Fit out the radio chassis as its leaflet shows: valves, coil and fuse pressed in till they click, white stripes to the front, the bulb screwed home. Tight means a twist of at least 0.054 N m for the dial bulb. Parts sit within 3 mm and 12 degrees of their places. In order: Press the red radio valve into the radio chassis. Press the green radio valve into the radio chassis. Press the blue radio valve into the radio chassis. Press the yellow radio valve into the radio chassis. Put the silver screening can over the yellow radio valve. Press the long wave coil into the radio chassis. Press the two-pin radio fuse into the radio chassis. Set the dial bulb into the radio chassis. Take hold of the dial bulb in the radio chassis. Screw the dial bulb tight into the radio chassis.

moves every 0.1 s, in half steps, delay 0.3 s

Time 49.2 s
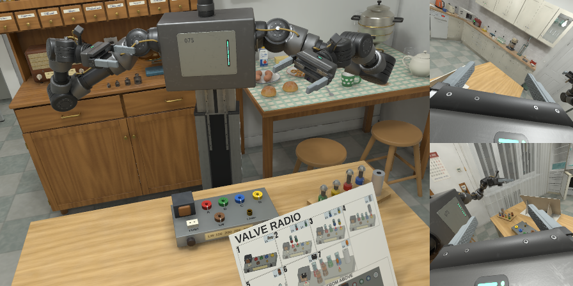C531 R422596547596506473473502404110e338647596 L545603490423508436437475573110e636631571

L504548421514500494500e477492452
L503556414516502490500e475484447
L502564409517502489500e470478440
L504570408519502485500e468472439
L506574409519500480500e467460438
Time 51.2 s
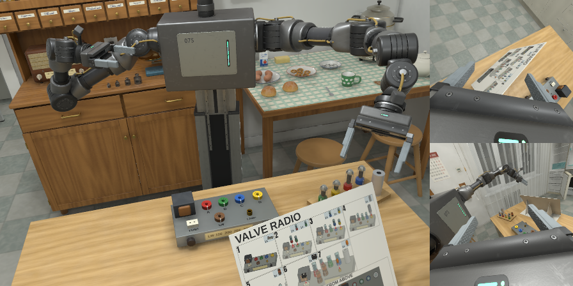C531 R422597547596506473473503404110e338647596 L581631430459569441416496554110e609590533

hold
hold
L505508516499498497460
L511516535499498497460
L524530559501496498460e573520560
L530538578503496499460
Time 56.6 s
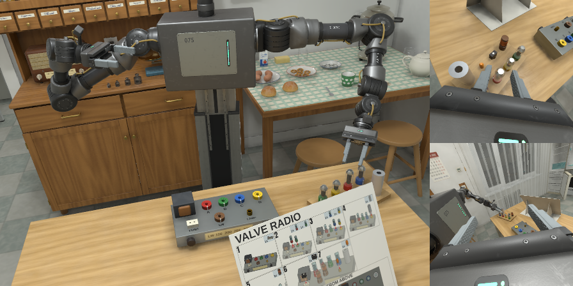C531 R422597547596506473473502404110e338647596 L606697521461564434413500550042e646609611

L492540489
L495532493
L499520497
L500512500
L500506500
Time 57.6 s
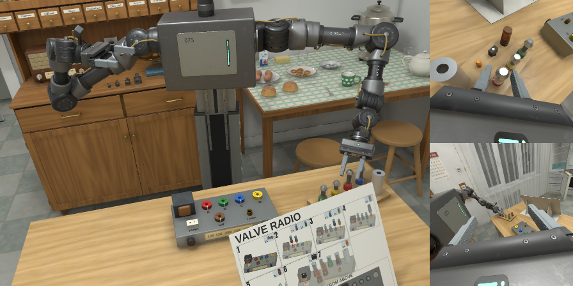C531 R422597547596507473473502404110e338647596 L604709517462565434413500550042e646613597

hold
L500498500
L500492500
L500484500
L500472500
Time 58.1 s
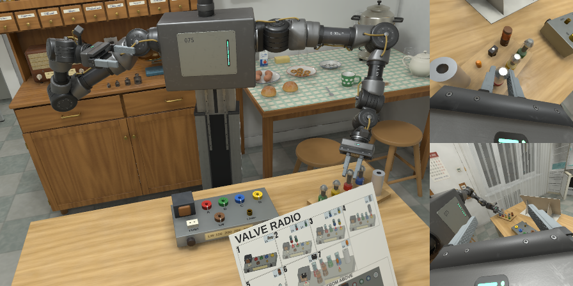C531 R422597547596506473473502404110e338647596 L604709517462565434413500550025e646613597

L499462502
L499462502
L500474500
hold
hold
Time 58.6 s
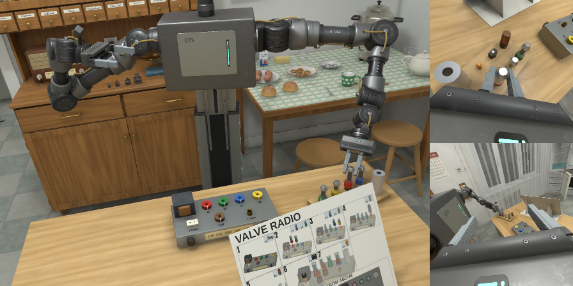C531 R422597547596506473473503404110e338647596 L604704517462565434413500550025e646611601

L500498500
hold
hold
L489486499500502500500
L478468495500504500500
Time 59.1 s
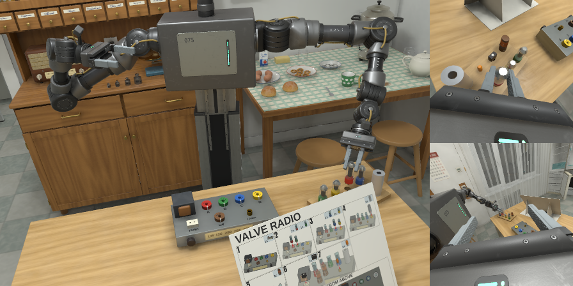C531 R422597547596506473473503404110e338647596 L604701517462565434413500550025e646610604

L462446492500506500500
L446432491500508500500
L428424488500512500500
L412426484500518500500
L396442480500522500500
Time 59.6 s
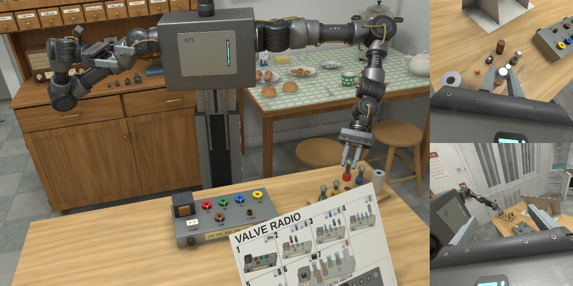C531 R422597547596507473473502404110e338647596 L600695516460565435414500552025e647609606

L387462478500526500500
L380484479502530501500
L378498480502534501500
L375506481499536502500
L377512482499536502500
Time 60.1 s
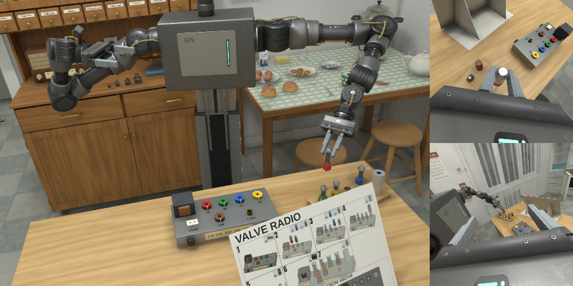C531 R422596547596506473473502404110e338647596 L579680513452565441423500564025e646609600

L379512481500536500500
L378514480500536500500
L378514483500536500500e439514381
L378514483500536500500e433510385
L378512483500536500500e423506387
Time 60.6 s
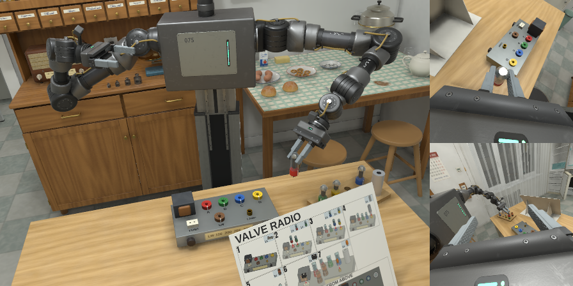C531 R422597547596507473473502404110e338647596 L549682508436564458444500583025e640613573

L380512484500536500500
L381512482500534500500
L381512482500530500500
L379512481500528500500
L384512481499524502500
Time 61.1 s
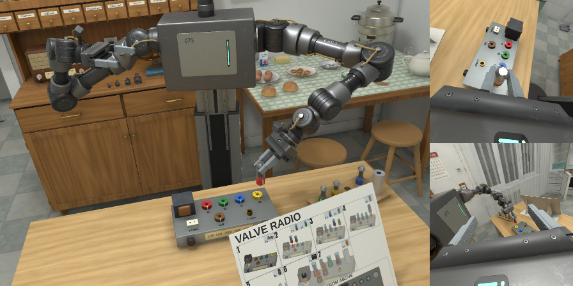C531 R422597547596507473473502404110e338647596 L520685504427564479471499596025e623616545

L401510483499520502500
L426508487500512500500
L453504492498508499500e451496473
L473502495
L489500499
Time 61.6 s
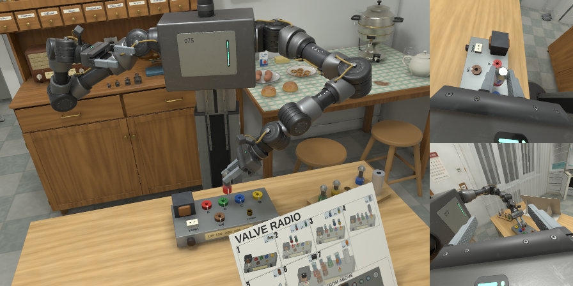C531 R422597547596507473473503404110e338647596 L492688499423564496494499600025e599620526

hold
hold
hold
L500500500
hold
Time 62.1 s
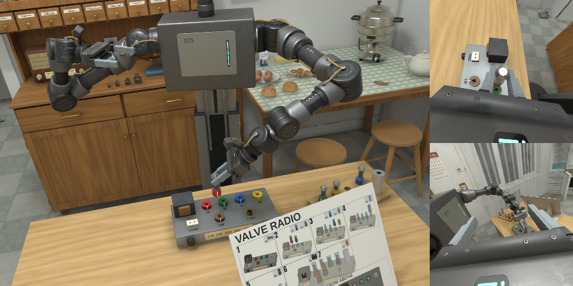C531 R422597547596506473473502404110e338647596 L485689498423564498497500600025e592620523

hold
L490502497
L479504496
L467506494
L461508493
L463514493
L471518494
L484518496
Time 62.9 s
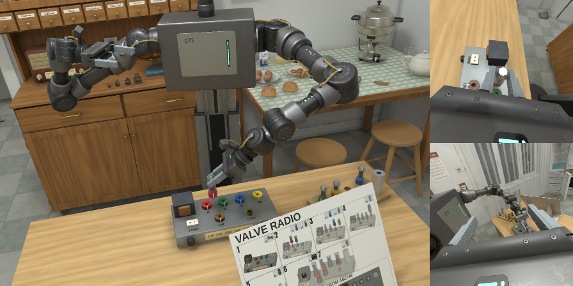C531 R422597547596506473473502404110e338647596 L481690497423564498497500600025e589620521

L494516499
L498514499
L499514502
L499512502
L500514500
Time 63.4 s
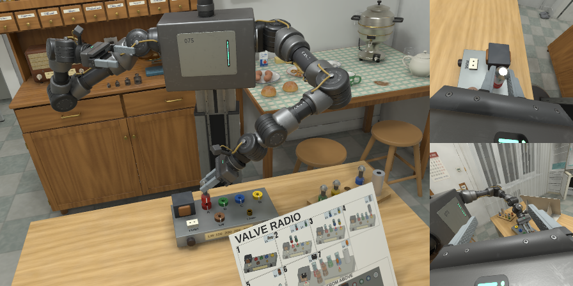C531 R422597547596506473473502404110e338647596 L476694496424564498497500600025e583624520

L500518500
L500522500
L500522500
L500526500
L500528500
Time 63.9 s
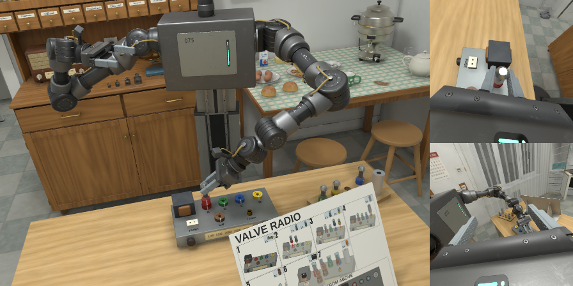C531 R422596547596506473473502404110e338647596 L476697496423564498497500600025e583626520

L500528500
L500522500
L500520500
L500514500
L500504500
L500500500
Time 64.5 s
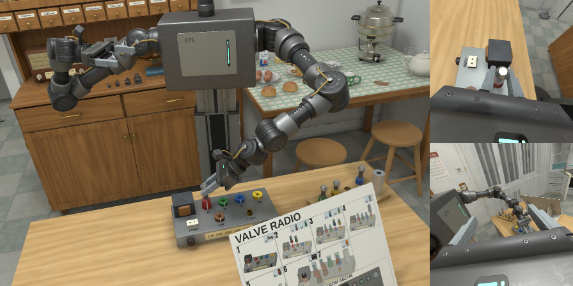C531 R423596548596506473473502404110e338647596 L476698496423563498497500600025e583627520

L500496500
hold
hold
L502496501500500500517
hold
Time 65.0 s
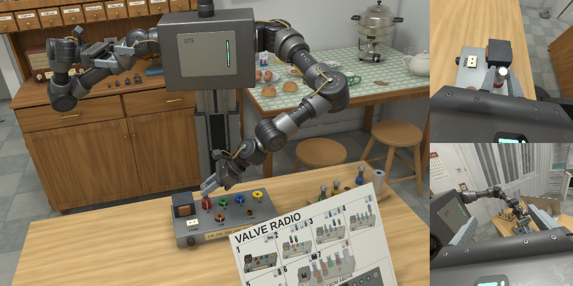C531 R422597547596506473473503404110e338647596 L476698496423564498497500600025e582627520

hold
hold
L504498500
L513490500
L531482500
L555472503502498501500
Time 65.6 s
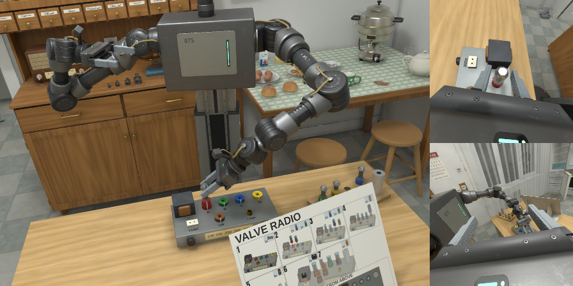C531 R422596547596506473473502404110e338647596 L476697496423564498497500600042e583626520

L575468507501494503500
L596474511500484504500
L607488514500474504500e608492562
L611498516499466506500e608502573
L605502518499462506500
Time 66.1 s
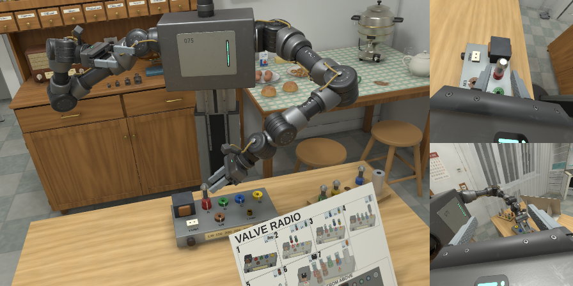C531 R422597547596506473473503404110e338647596 L485692497423564497496500600042e592623523

L600504515499460506500
L595504512500460504500
L590506512498460504500
L587508511498460504500
L585508510498460504500
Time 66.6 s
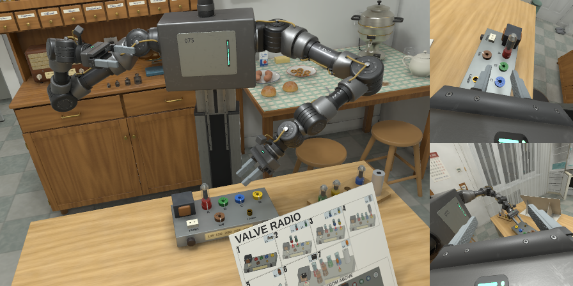C531 R422596547596506473473502404110e338647596 L511691500424560475469500595042e616623540

L587508511498460504500e545502570
L586508512497460501500
L586510512497460501500
L588514511499460502500
L592514513499460502500
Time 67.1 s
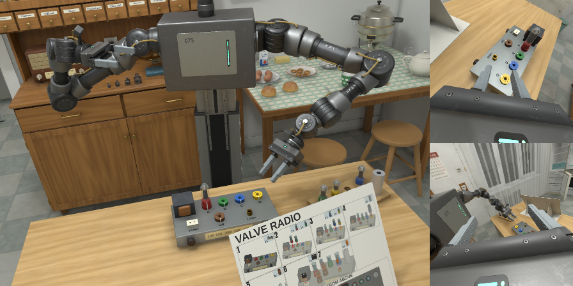C531 R422596547596506473473502404110e338647596 L532693503435558451439499580042e631625558

L596514515497460501500
L600516515498460499500
L606520516500462500500
L610522518503462499500
L598520519501470498500
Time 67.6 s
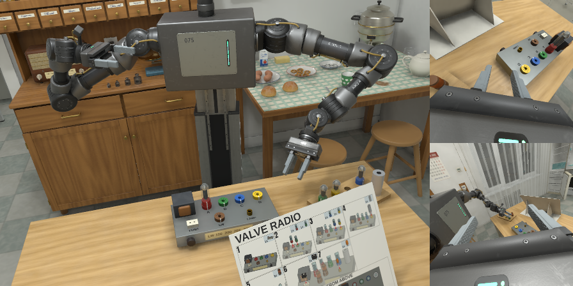C531 R422597547596506473473502404110e338647596 L554695506454556431417500555042e638625574

L578518515501478498500
L551512510501486498500
L529508506
L513502502
hold
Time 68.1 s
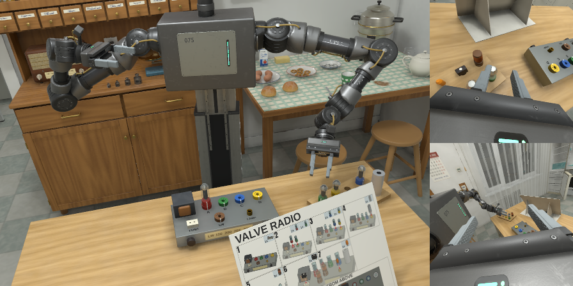C531 R422596547596506473473502404110e338647596 L578700510475557422405500530042e643623587

L500500500
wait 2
L499496497502504501500
L498492495502512501500
L498490490504520500500
L498490490505528498500
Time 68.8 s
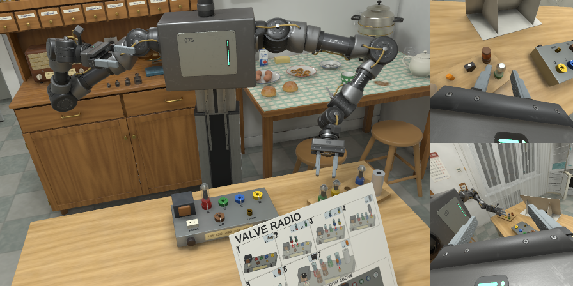C531 R422597547596506473473502404110e338647596 L581701510477558422404500528042e643622587

L498490490506534496500
L499494493507538495500
L499496493509538496500
L499498493509538496500
L499500493507538495500
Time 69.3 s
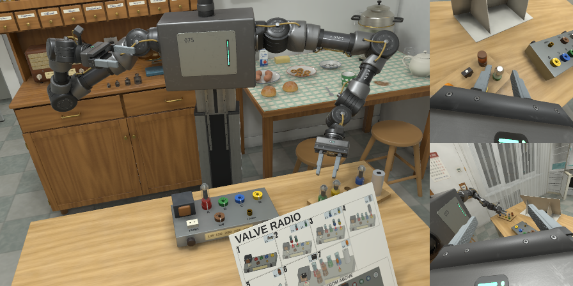C531 R422597547596506473473502404110e338647596 L580699508463561430412500547042e644617590

L499502493505540494500
L499506493505540494500e494496468
L499508493505538494500
L500508491505532494500
L501510494505524496500
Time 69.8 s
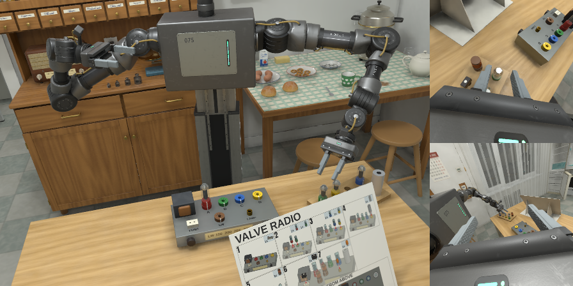C531 R422597547596506473473502404110e338647596 L580699507447566446429500570042e644616587

L500508496504516497500
L501506498501510498500
hold
hold
L500500500
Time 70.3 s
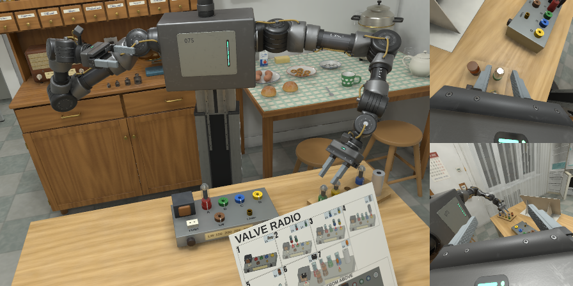C531 R422597547596506473473503404110e338647596 L580701505439570463448500585042e642616580

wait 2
L493512496
L488524492503502499500
L483538489
L485542490
L489542495
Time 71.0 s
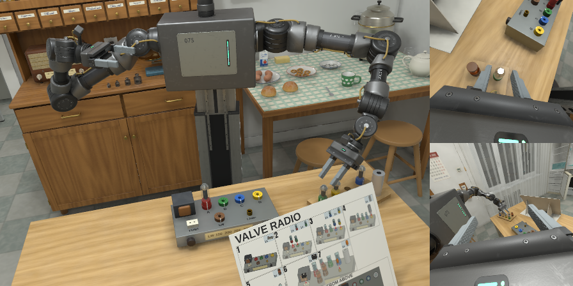C531 R422596547596506473473502404110e338647596 L579703504438571465450500587042e641617577

L495532497
L498520499
L497512501
hold
hold
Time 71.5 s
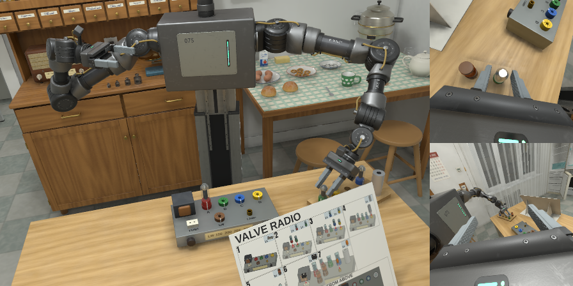C531 R422597547596507473473502404110e338647596 L577712503438571466450499587042e639621572

hold
L500500500500500500473
hold
hold
hold
hold
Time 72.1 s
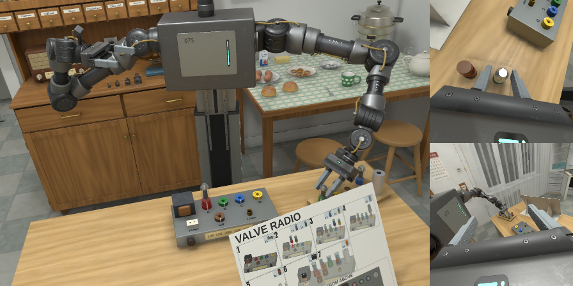C531 R422597547596506473473502404110e338647596 L577712503438571466450499587028e638622572

hold
L502496501
L500490500
L500478500
L500464500
L500460500
L500468500
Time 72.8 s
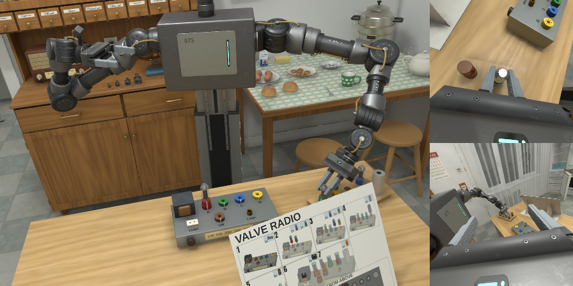C531 R422597547596506473473503404110e338647596 L577711503438571466450499587025e639621573

L500482500
hold
hold
hold
hold
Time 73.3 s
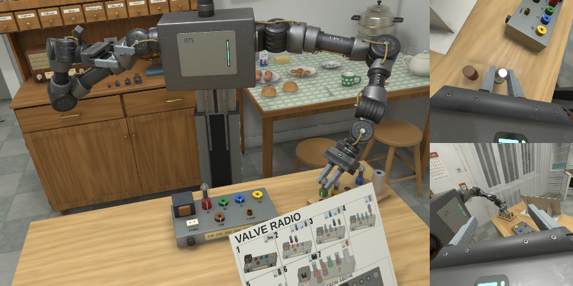C531 R422597547596506473473502404110e338647596 L577705503439571466450499587025e640618575

L481496502500496500500
L462490501500492500500
L436484503498486499500
L418480503498480499500
L402476504500472500500
L391474503500466500500
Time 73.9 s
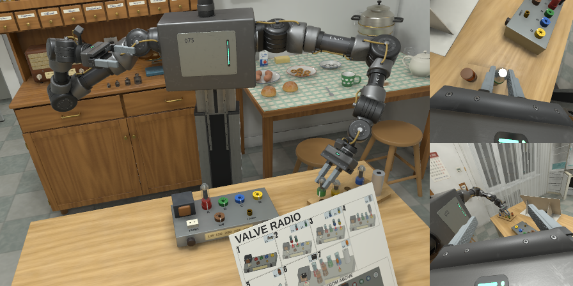C531 R422596547596507473473502404110e338647596 L573704503440571464447499585025e640619574

L388474504500462500500e467524438
L391474503500460500500e457524422
L395476503500460500500
L402480504500460500500
L413486503500464500500
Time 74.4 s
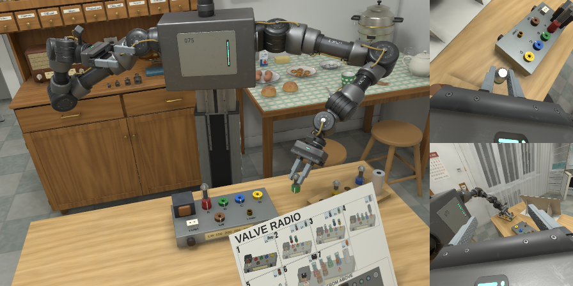C531 R422596547596507473473502404110e338647596 L551699504450571451430500571025e636622567

L428492501500470500500
L436496501501474498500
L445498503501478498500e356448373
L452500502501480498500e333426374
L460502500501482498500e310416389
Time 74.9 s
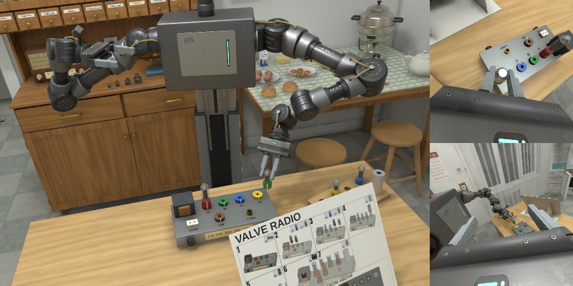C531 R422597547596506473473503404110e338647596 L528694505466571438412499547025e618628543

L462502499501484498500
L466502496500484496500
L462502496500482496500e264428460
L448500496500478496500e252430488
L431498499499474497500e265440520
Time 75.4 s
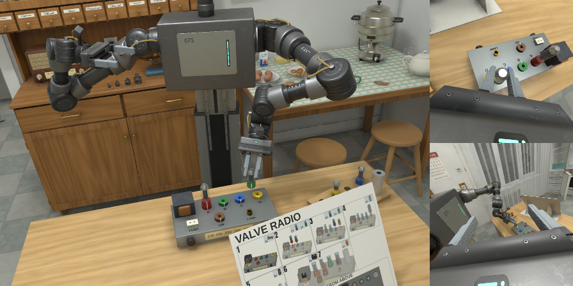C531 R422597547596506473473503404110e338647596 L515694506476571434405498532025e570611515

L426498500499474497500e297450538
L431498503499478497500e340460546
L445500503499484497500e383466544
L462500503500490500500e434478529
L481500502e470492514
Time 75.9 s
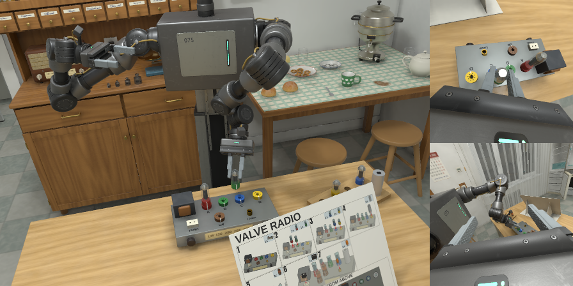C531 R422597547596506473473503404110e338647596 L500694506488571431401499516025e521598518

L493500501e491498504
Le500500500
hold
hold
hold
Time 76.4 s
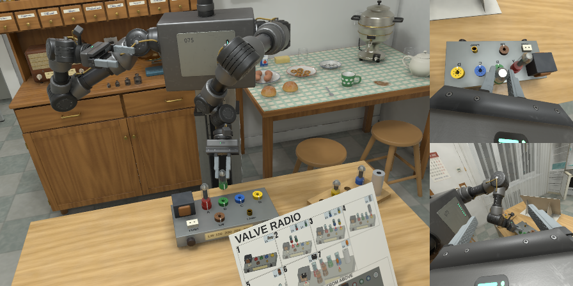C531 R422597547596506473473502404110e338647596 L493694506493571430400500510025e511596522

L500500491
L499502479
L498504468
L498506465500500500500
L499510466
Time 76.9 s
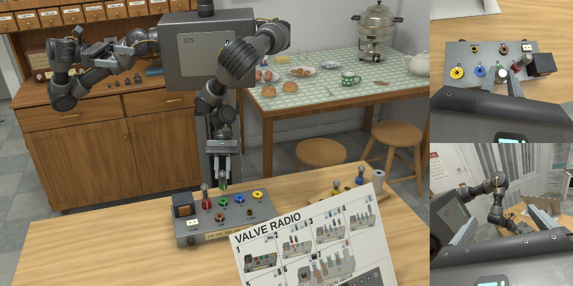C531 R422597547596506473473502404110e338647596 L493694505493571430400500510025e512595522

L498512472e535520484
L498512481e532526485
L500512491e524528488
L500512496e514520494
L501512498e506516496
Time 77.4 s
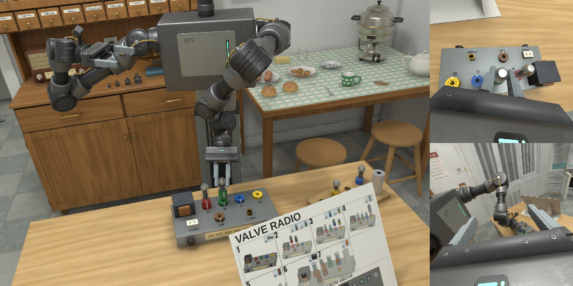C531 R422597547596506473473503404110e338647596 L492696498493571430400500510025e520597518

L500512500e499514497
L500514500
L502518501
L502522501
L502522501
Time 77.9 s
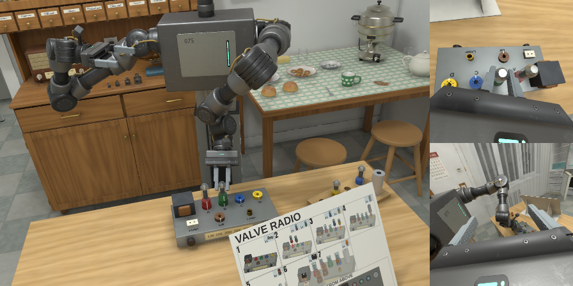C531 R422597547596506473473502404110e338647596 L492699497493571430400500510025e524602517

L500526500
L500526500
L502522501
hold
L502520501
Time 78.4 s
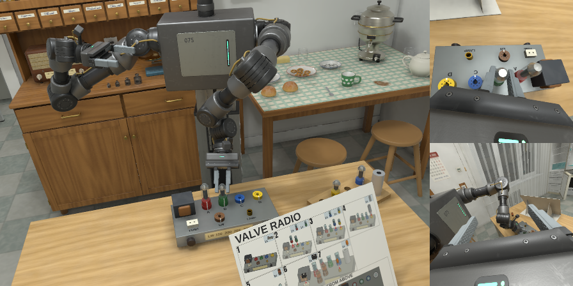C531 R422596548596506473473502404110e338647596 L492701497493570429400500510025e523605517

L502512501
L502504501
L502500501
L501496503
L501494503
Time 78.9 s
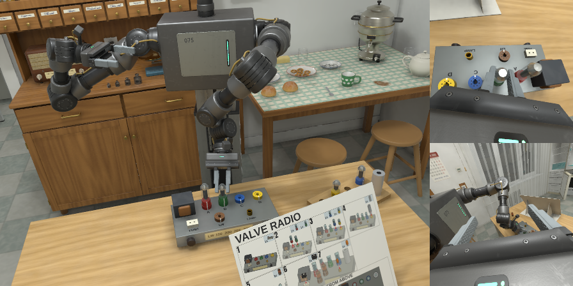C531 R422597547596506473473502404110e338647596 L492701497493570429400500510025e523605517

hold
hold
L501494503500498500517
hold
hold
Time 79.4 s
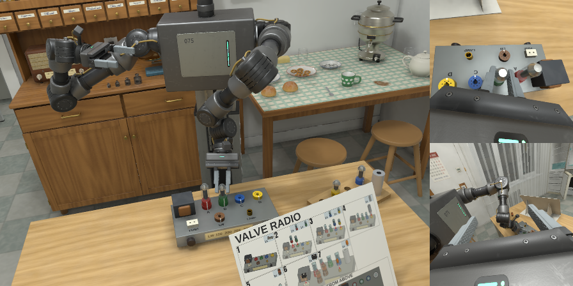C531 R422597547596506473473503404110e338647596 L492701497493571430400500510025e524604517

hold
L501496507
L503484520
L512472538500502500500
L528462550e457454518
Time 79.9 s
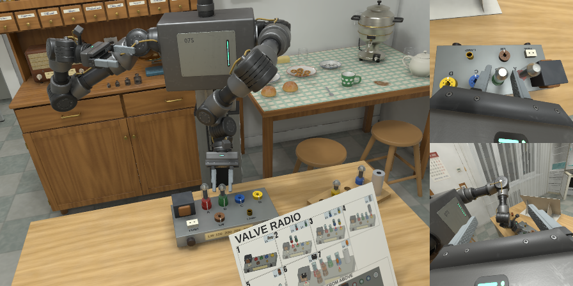C531 R422597547596506473473502404110e338647596 L493700497494571430400500509042e523603517

L557466551503504499500e464448518
L589476541504508497500
L613490529505510498500e539484489
L624496521503512499500e571508476
L623498518503514499500e616530467
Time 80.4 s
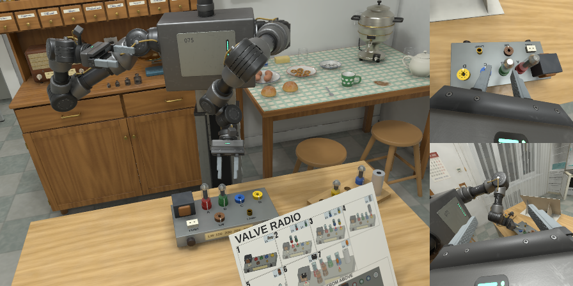C531 R422597547596506473473502404110e338647596 L500693507492571431401500512042e517597520

L621500522503516499500e671538464
L596504522502516501500e705540477
L563504517499510502500e714550499
L533502510499506502500e707570525
L510502512501506503500e716602556
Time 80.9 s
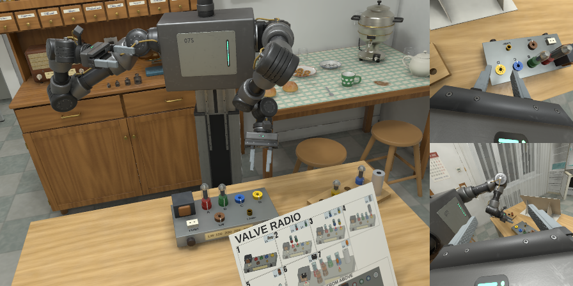C531 R422597547596506473473502404110e338647596 L530692513483574434403500524042e549600513

L513504509499506502500e722632593
L526496502e703634622
L533494501497502501500e663622633
L533494501497504501500e626604636
L528496503e596578623
